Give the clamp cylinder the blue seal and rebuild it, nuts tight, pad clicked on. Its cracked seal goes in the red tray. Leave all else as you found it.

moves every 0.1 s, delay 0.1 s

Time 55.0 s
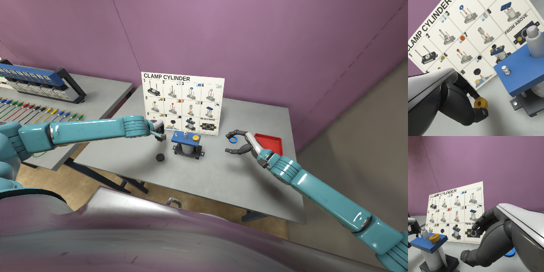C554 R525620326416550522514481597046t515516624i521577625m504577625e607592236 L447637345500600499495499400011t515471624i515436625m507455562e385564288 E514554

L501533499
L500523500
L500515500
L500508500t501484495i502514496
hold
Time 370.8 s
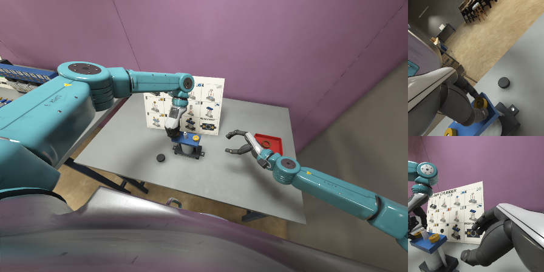C555 R525620326416550522514481597045t515517625i521577625m504577625e613581245 L467623340501600500542500591011t516471624i516436625m507455562e432549320 E514554

L500499500501522501500
hold
hold
hold
hold
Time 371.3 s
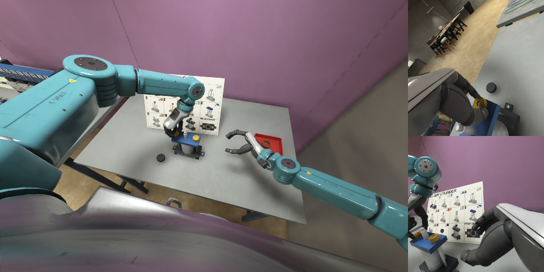C554 R525620326416550522514481597045t515517625i521577625m504577625e613581246 L467623340500600500573500568011t516471624i516436625m507455562e435547321 E514554

hold
L500498500
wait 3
L500498500500498500500t500493498i501507498
L500498500500493500500t501500500i500501500
L500498500500475500500t500501500i500499500
L500499499500455500500t500501500i500499500e487506497
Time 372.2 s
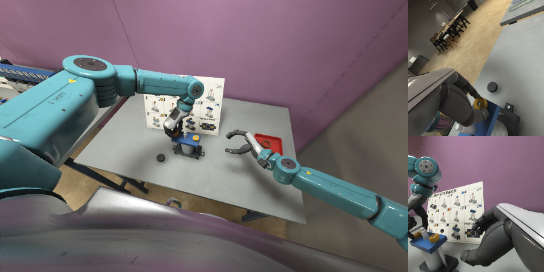C554 R525620326416550522514481597045t515517625i521577625m504577625e613581246 L467623340500600500567500574012t516472624i516434625m507455562e434547321 E514554

L499500500500446499500t500502500i500498500
L499501500500444499500t500502500i500497500e472505495
L500501500500444500500t501502500
L500500499500444500500m500501502
L500500499500443499500t500502500i500499500m500501507e454499485
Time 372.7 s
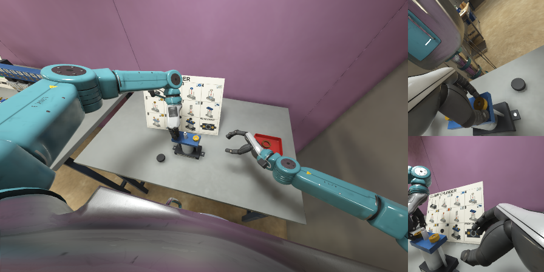C554 R525620326416550522514481597045t515517625i521577625m504577625e613581245 L467623340499600500475499597017t515475624i516431625m507455562e423550318 E514554

L500500500500443499500m500501509
L499501500500444499500i500499500m500501507
L500501499500445499500m500500505e456493475
L500500499500448499500
L500500499501452499500e472485481
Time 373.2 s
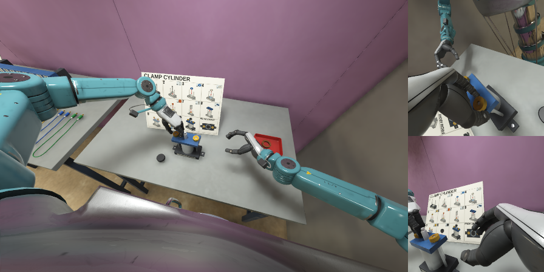C554 R525620326416550522514481597045t515517625i521577625m504577625e613581246 L467623341499600500404499530018t515477624i516430625m507457573e399548308 E514554

L500500500501458499500i499499500m500500501
L501499499500465499500
L501500499500470499500
L501500499500472500500e492499493
L501500498499471500500e491513490
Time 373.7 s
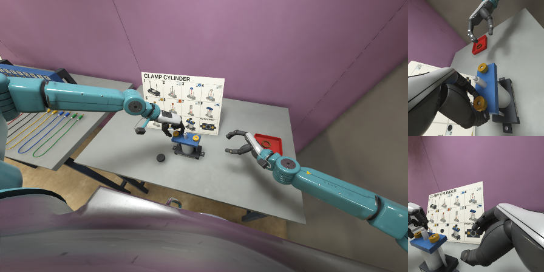C554 R525620326416550522514481597045t515517625i521577625m504577625e613581245 L467623340499600500407500463019t515477624i515429625m507457574e390542301 E514554

L500500499500468500500e491523488
L500500501501465500500e494527489
L500500502501461500500
L500499502501453500500
L500499501501446500500
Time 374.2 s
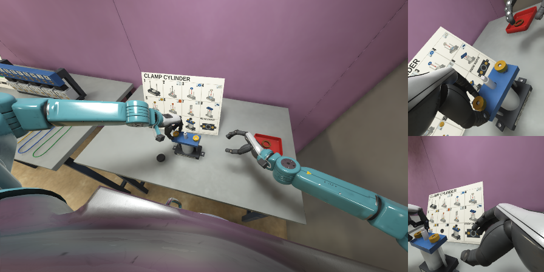C554 R525620326416550522514481597045t515517625i521577625m504577625e613581246 L467623340499600499447499415019t515477624i515429625m507457574e388552297 E514554

L501500501501443500500
L501500500501452500500
L501500500501473500500
L500500500500491501500
hold
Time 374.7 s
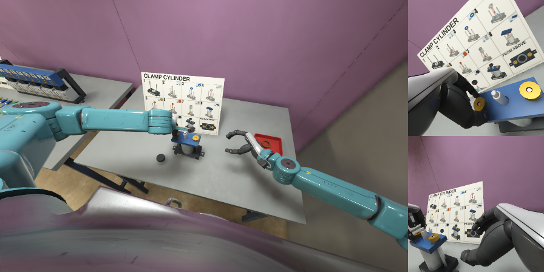C554 R525620326416550522514481597045t515517625i521577625m504577625e613581245 L467623340501600500519500402019t515477624i515429625m507457574e399563303 E514554

hold
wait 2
L500501500
L500502500
hold
hold
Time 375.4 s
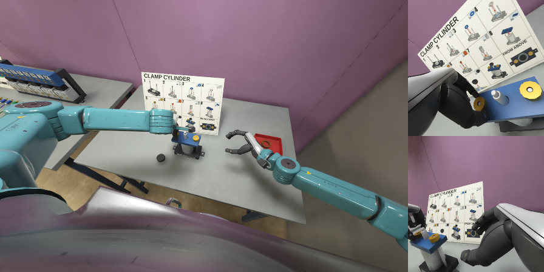C554 R525620326416550522514481597045t515517625i521577625m504577625e613581246 L467623340500600500519500402019t515477624i515429625m507457574e400563304 E514554

hold
L500500500500501500500t499496500i500504500
L500500500500502500500i500505500
L500499500500504500500t500496500i500505500
L500499500500505500500t500496500i500505500
L500500500500509500500i500505500
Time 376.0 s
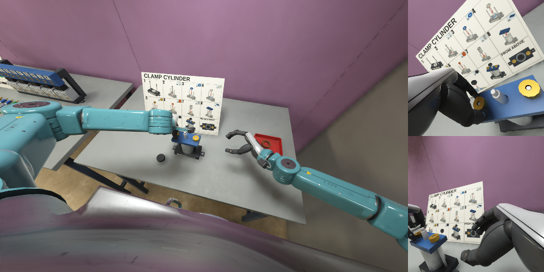C554 R525620326416550522514481597045t515517625i521577625m504577625e613581246 L467623340500600500515500401013t515473624i515433625m507457574e400563303 E514554

L500500500500517500500t500501500i500501500
L499500500500532500500t501493498i502509497m500500499
L499501500500546500500t501484495i503517494m500500497
L500501499499552500500t502478493i504522492
L500500498499552499500m500500497e483473492
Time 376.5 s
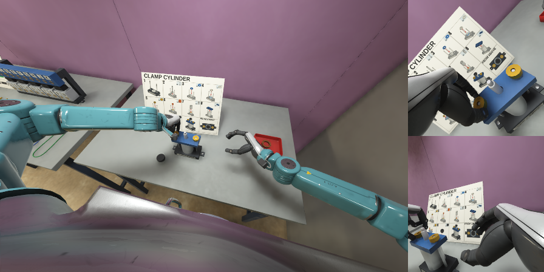C554 R525620326416550522514481597045t515517625i521577625m504577625e613581246 L467623340499600500462499408010t516471624i515435625m507457572e391558298 E514554

L500500499499544499500t501480494m500500497e492470501
L500500499500535499500m500500497
L500500499500531499500m500500497e504481508
L499500499500531500500
L499500500500530500500m500500497
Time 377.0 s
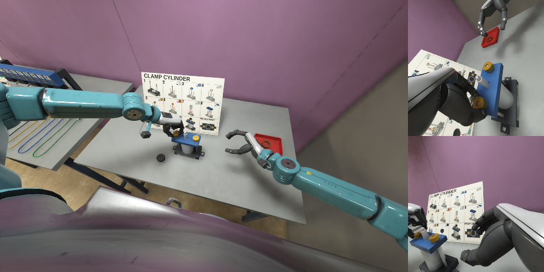C554 R525620326416550522514481597045t515517625i521577625m504577625e613581246 L467623340500600500411500455009t514470624i517435625m507456567e388545299 E514554

L499500500499530500500
L500500500499531500500t503480493m500500497
L500500500500538500500
L500500500500547500500
L500499499500553500500m500499499e534508523
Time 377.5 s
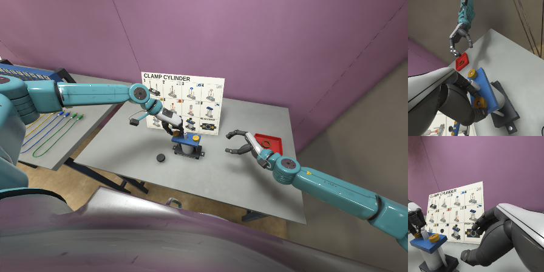C554 R525620326416550522514481597045t515517625i521577625m504577625e613581246 L467623341500600500401500515009t515470624i517435625m507456564e393547303 E514554

L500499499500555500500
L500499500500555500500
L500499499500555500500e546502521
L500499499500555501500
L500499500501555501500
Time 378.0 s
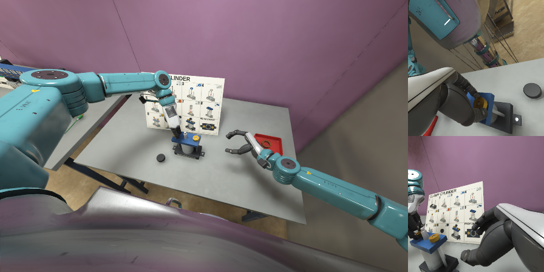C555 R525620326416550522514481597045t515517625i521577625m504577625e613581245 L467623340501600500459501591010t515471624i517436625m507456563e414551315 E514554

L500499500501555501500e538496510
L500499499501555501500
L499499500501555501500
L499499500501554501500e518490504
L499499500501539501500
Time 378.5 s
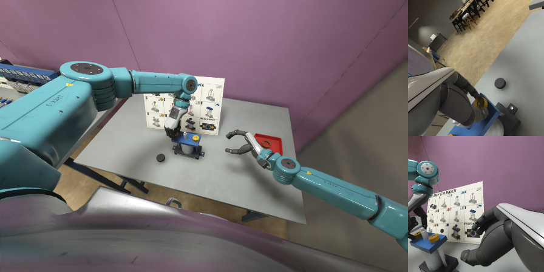C555 R525620326416550522514481597045t515517625i521577625m504577625e613581245 L467623340501600500554500584010t516471624i516436625m507456563e432550320 E514554

L500499500500518501500
hold
hold
hold
L499499500501514500500
L499499500501527500500
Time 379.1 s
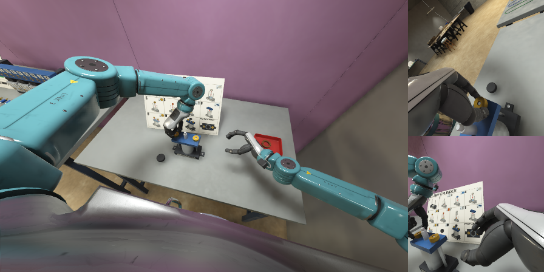C554 R525620326416550522514481597045t515517625i521577625m504577625e613581245 L467623340500600500573500568010t517471624i516436625m507456563e435548321 E514554

L499499500500521500500
hold
hold
L500499501500499500500t500484495i502515495
L500499501500493500500t500495499i501505499
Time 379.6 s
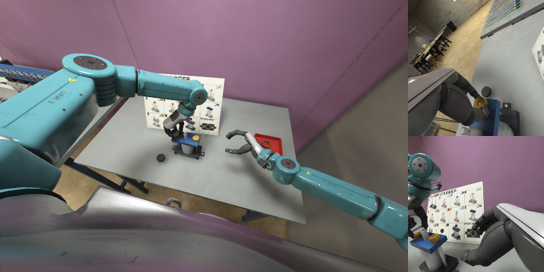C554 R525620326416550522514481597045t515517625i521577625m504577625e613581245 L467624340500600500588500547010t518471624i516436625m507456563e435546321 E514554

L499499500500475500500t500501500i500499500
L499499500500457500500t500501500i500499500e495506499
L500500500500447500500t501502500i500498500
L500500500500445500500t501501500i500498500
L500500499500445500500t501503500i500497500e476505495
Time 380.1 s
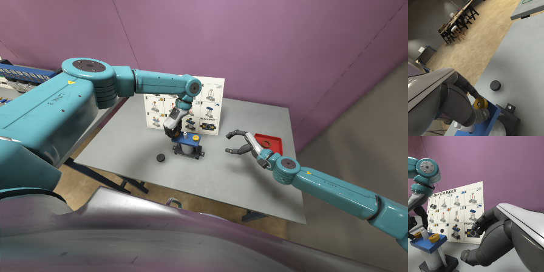C554 R525620326416550522514481597045t515517625i521577625m504577625e613581246 L467623340500600500552500585014t517474624i516433625m507456563e433549320 E514554

L500500500500445500500
L500500500500446499500t500503500m500501504
L500501500500446499500t498501500i499499500m500501507e457500487
L500500500500446499500i499499500m500501507
L500500500500445499500m499500506
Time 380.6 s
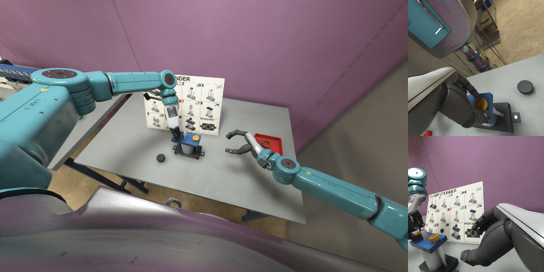C554 R525620326416550522514481597045t515517625i521577625m504577625e613581246 L467623340499600500456499590018t517477624i516430625m507457567e416551316 E514554

L500500499500445499500t499500500m499500504e455495476
L500500499500447499500m500500502
L500500500501451499500m500500502
L500500500501455500500e475485483
L501499500500460500500
